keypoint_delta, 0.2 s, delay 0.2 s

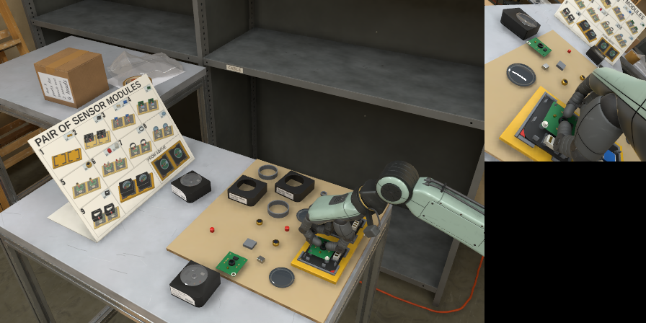R 163 791 762, -3 100 2, -86 -4 50, 2, tips 22 41 129, 24 69 131, 8 54 76, -14 51 68. Base. Camera 829, -2 58 82, 100 3 0

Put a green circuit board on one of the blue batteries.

R500493499505500497497500502t500498500i500501500m500499501r500500501
